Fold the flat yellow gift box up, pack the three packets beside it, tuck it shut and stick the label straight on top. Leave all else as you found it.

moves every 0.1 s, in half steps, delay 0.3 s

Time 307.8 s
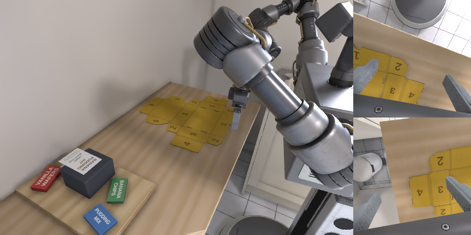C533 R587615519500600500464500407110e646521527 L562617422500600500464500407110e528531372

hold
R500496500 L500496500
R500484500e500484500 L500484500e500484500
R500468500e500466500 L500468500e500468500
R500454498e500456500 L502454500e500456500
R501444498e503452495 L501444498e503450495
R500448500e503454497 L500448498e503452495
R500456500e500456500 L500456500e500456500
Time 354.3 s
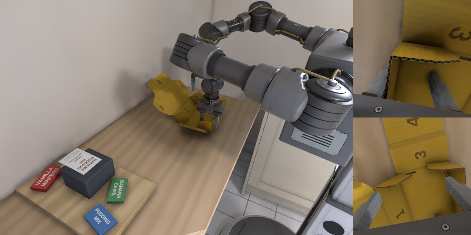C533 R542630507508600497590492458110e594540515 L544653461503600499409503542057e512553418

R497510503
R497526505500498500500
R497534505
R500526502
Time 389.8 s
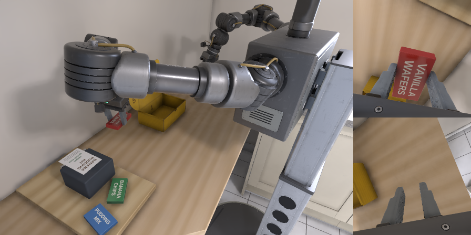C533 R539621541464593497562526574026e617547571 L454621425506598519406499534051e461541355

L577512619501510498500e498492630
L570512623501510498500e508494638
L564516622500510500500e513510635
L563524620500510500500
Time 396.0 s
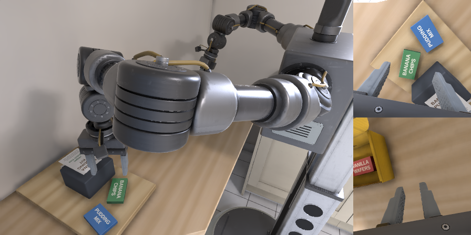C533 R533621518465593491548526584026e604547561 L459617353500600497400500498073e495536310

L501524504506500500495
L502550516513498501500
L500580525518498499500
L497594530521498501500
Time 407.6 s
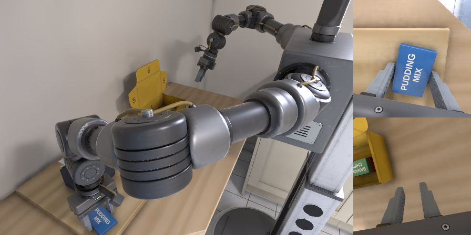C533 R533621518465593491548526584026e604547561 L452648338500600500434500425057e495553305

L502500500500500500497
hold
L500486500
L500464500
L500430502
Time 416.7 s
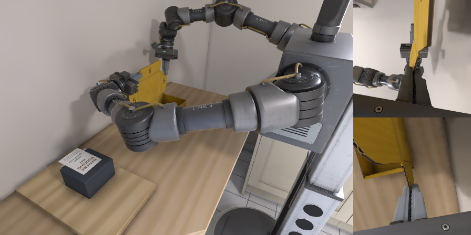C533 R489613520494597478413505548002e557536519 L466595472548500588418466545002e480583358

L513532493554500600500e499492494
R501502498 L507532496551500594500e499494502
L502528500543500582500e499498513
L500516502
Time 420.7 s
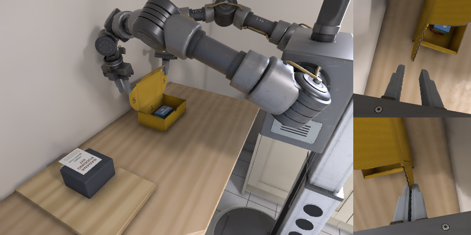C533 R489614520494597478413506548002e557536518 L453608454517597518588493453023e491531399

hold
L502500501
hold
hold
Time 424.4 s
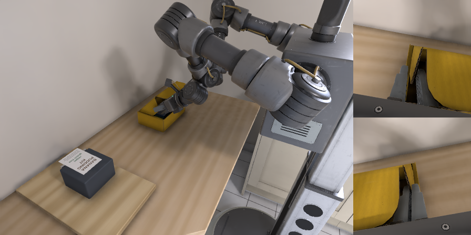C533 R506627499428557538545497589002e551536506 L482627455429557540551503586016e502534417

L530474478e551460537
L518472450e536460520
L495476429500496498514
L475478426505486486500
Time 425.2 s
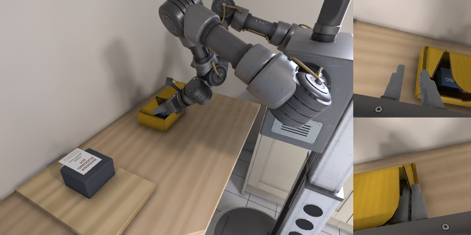C533 R506627499427557538545497589002e551536506 L482619439431562536543495590030e501522409

L505456511519452452500
L504456509519452454500e496464427
L505458511519450454530e496472437
L508460525519448454500e500482461
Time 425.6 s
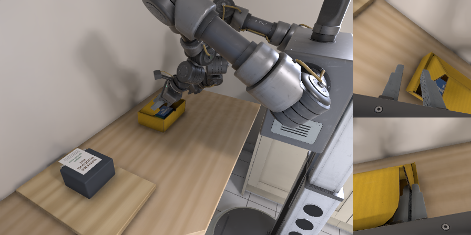C533 R506627499427557538545497589002e551536506 L482610439443579524506475597030e497511389

L515466542518446458500
L521478567516444465500
L528490588513442470500
L535496605512440474500
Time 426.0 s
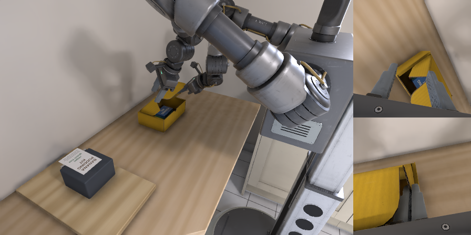C533 R506627499427557538545497589002e551536506 L484602443463591519462466586060e497507380

L535500607511442477500e528524596
L526520580508456482500e522530577
R500502502500500500510 L518542547505474488500
R501502504 L509550518503488495500
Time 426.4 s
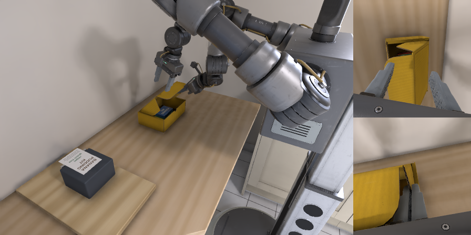C533 R506627499427557538545497589002e551536506 L490600463474596514424471558060e501511397

R501502504500500498514 L501544504
R501500506 L500528498
R504496501 L500512498
R518486491e493478465
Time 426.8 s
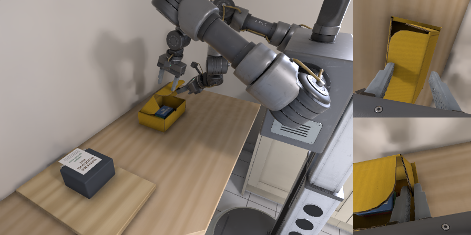C533 R506627499427557538545497589016e551536507 L493609470478597513416475547060e501518405

R533476485e490456435
R549470506e498444436
R558478535500502498540e511452477
R548496552490500492540e543464574
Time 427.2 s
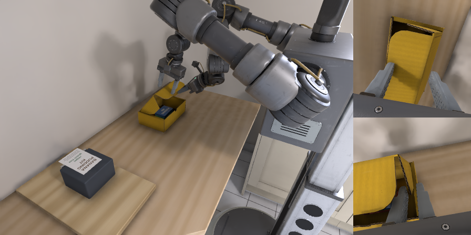C533 R510625498427558538544498590016e550532501 L493611470478597513416475548060e501518405

R530512554481498488540
R509522545469498483540
R491528523460496479500
R476530504453492477500e632576671
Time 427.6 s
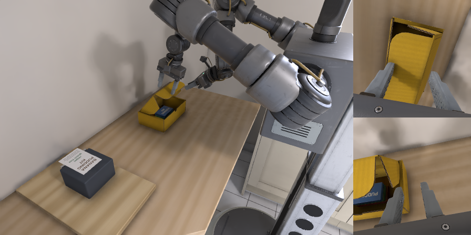C533 R519623506430563534544501590044e558524513 L492610469478597513416474548060e501518405

R470530495446490472500e610584625
R470534497443490469500e581574583
R470538497443490471500e547564548
R475546498450492475500e518558524
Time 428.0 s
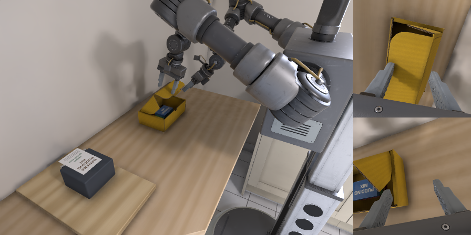C533 R516630509442581509544521587070e582536547 L493610470478597513416474548060e501518405

R485546500467496486500e502546510
R494542500 L500500500
R500526498
R500512500
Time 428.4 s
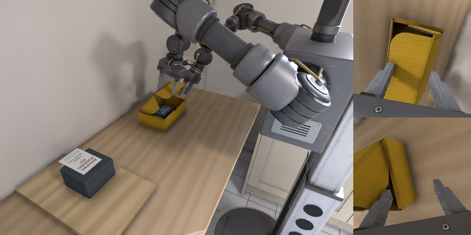C533 R512638509457588478545541579070e588548553 L493611470478597513416474548060e501518405

hold
R500512500
hold
hold
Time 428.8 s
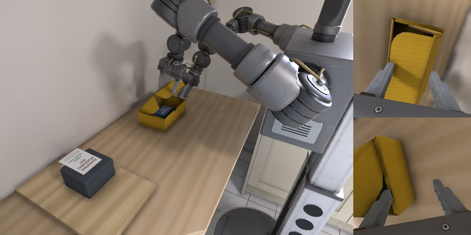C533 R512640509456587477545544578070e588550554 L493610470478597513416474548060e501518405

L496502501
L494504500
hold
hold
hold
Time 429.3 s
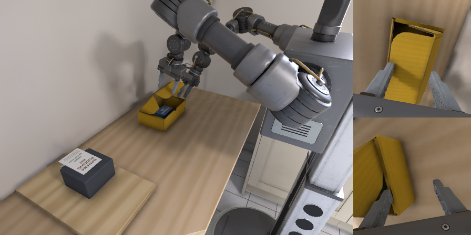C533 R512640509456587476544544578070e588550554 L493610470478597513416474548060e501519405

L498512500501498504500
L500522502504496507500
L500532502504496509500
L499536504506498509500
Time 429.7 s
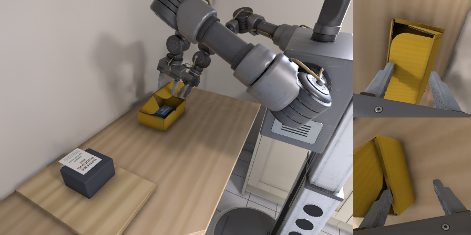C533 R512641509456587476544544578070e589550554 L492611469478597513416474548060e501519405

L495542505506500509500
L491542506504500507500
L489544507503500505500
L489542507503500505500
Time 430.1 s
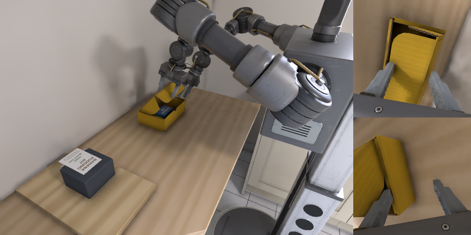C533 R512640509456587476545544578070e588550554 L493617470471594516417467545060e500523407

L493536504503500505500e501516512
L495528503e503512512
L496526501497500497500
L496530501493500487500
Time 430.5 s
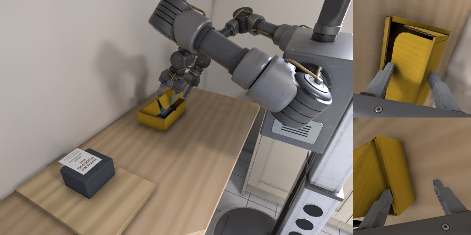C533 R512640509456587476545544578070e588550554 L491625470468593518418463544060e499528410

L498530500492500484500
L500526498492500484500
L500518498
hold
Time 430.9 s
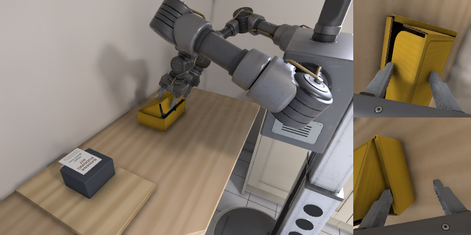C533 R512640509456587476545544578070e588550554 L492630471471594516417467545061e498532411

hold
hold
L501504498493500489506
L509502494489500482500
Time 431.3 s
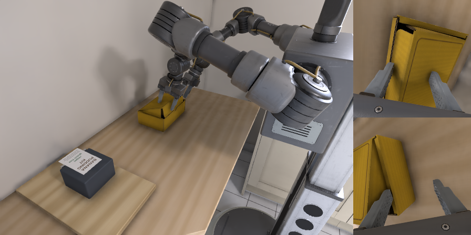C533 R512640509456587476545544578070e588550554 L492632470475596514416472545060e498533411

L511504493487500474500
L509508494487500472500
L507514494485500473500
L505518497485500473500
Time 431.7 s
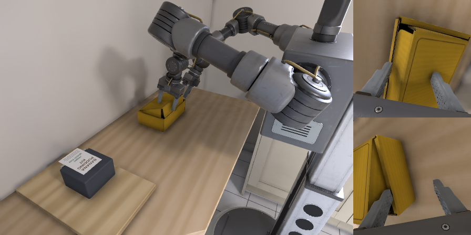C533 R512641509456587476545544578070e589550554 L493632470482598509414480546067e497533410

L503522497485500475500
L501522498489500480500
L500518498493500487500
L498514499
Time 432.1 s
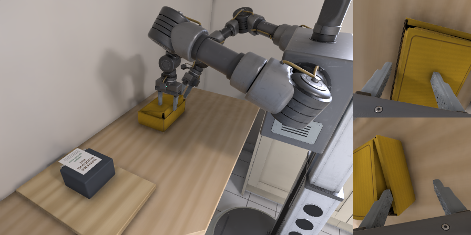C533 R512641509456587476544544578070e588550554 L494634469501600500412501547066e498538413

L498510499
R502508500503500497470 L498502499500500500500
R507490494503498497500 L500480498500500502500
R512468491503496495500 L498450499501502504474
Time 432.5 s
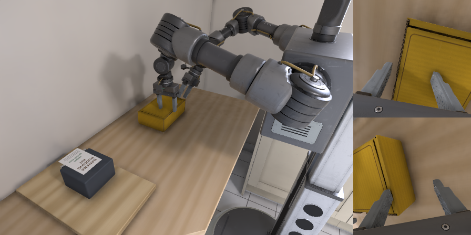C533 R512641509456587476544544578070e588550554 L495637469508600496412509547066e498541415

R518434483500496494500 L497418497501506506500e510434483
R526408479499496494500 L499402486501516506500e515420478
R529392484494504500500 L492414467502538508500
R528390497487514505500 L482438453500560508500
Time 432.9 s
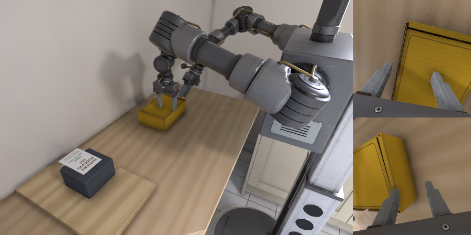C533 R513634507459588475544543579040e590545554 L494628469505600497413506549057e499534413

R525398516478526512500e588466529 L476458446499572511500
R522408530473532515500 L476468446499574511500
R518428531477530514500 L479472448499574511500
R512448522484522510500 L479472448499574511500
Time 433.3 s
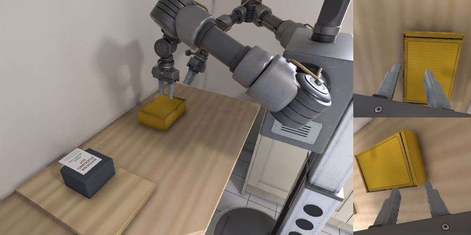C533 R519612506453584472549551570040e602534557 L491613460497600497437500578040e500519405

R504472507491512506500 L478472446499572513500e493466440
L476474446499572511500e490472435
L474474447499574511500e491474430
R498502500 L477474450499572511500e485486425
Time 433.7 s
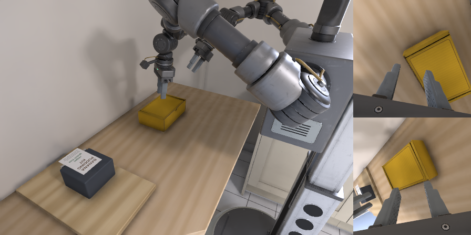C533 R522601511442576471555563555040e615534561 L487608451490599500478498598040e499510393

L482474455499566511500e483492426
L486478462500554508500e491490438
L492488477499532504500
hold
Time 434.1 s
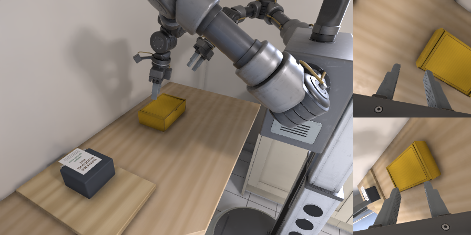C533 R522600511442576470555563554040e615534561 L482603440483598507530499595040e497507378

R500502502
hold
hold
hold
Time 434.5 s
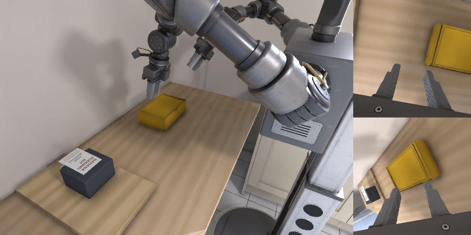C533 R522600511442576470555563554040e615534561 L481601436482598510548500588040e497505373

R499498496 L501500498
L503500497
R500500498
hold
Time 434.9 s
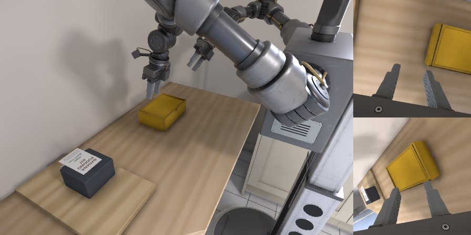C533 R522600511442576470555563554040e615534561 L481601436482598510548500588040e497505374

L500498500
hold
B500500502
B500500509
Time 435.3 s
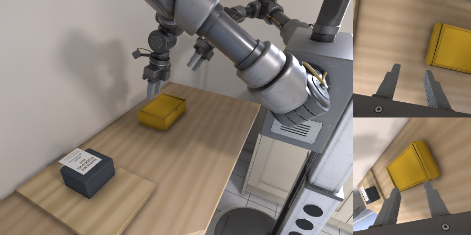C533 R522600510442576470555563554040e615534561 L482601436482598510548500588040e497505373

B500500521
L499500496 B500500534
R497500495 B500500545
B500500554
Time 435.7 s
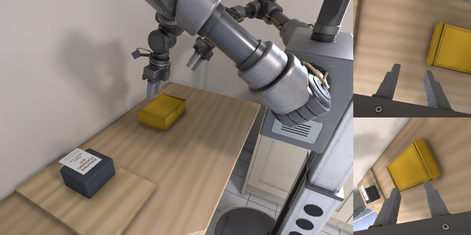C533 R519600508443576469554564556040e611534561 L481600433482598509545500589040e498505370

B500500563
L500500498 B500500571
R500498498 B499500575
B499500579
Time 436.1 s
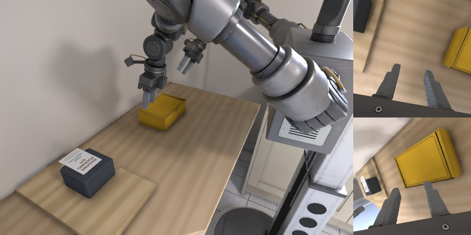C533 R505600491448576461545563563040e587534558 L478600411481598506531500595040e504505352

L501500498 B499500582
B500500582
B500500580
B499500576
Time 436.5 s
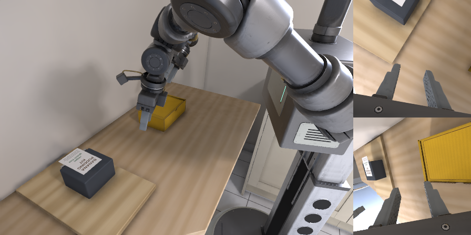C533 R489600463458576450529563572040e554534547 L481600379480598502509500600040e520505327

B499500571
B499500565
B500500556
R500500502 L500500502 B499500546
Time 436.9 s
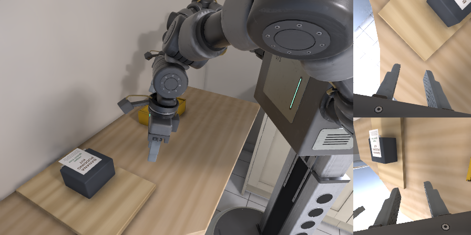C533 R479600433471576442513563576040e525534529 L491601349480598497487500599040e540505307

B500500535
L499500504 B500500524
R501500504 L499498504 B500500511
R500500506
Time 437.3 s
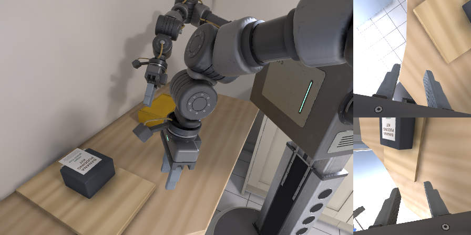C533 R477600413479576439502563577040e509534514 L501601331480598495473500596040e555505297

hold
hold
L500500500
hold
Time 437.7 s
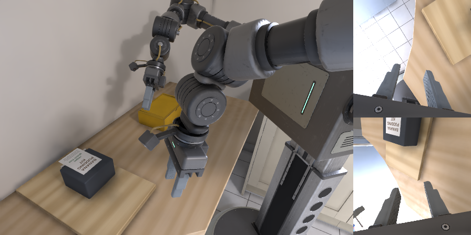C533 R477600411480576438500563577040e507534513 L502600329481598494471500596040e557505296

hold
hold
hold
R481508497496504499486
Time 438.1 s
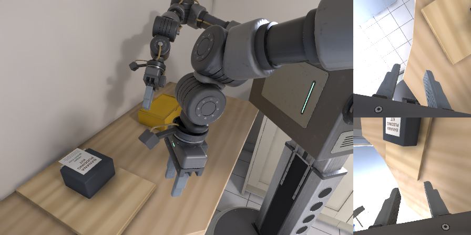C533 R477600411480576438500563577040e507534513 L502601329481598494471500596040e557505296

R458516490491510498500
R430528485487516497500
R410534479483520498500
R395538477481522497500e475546475
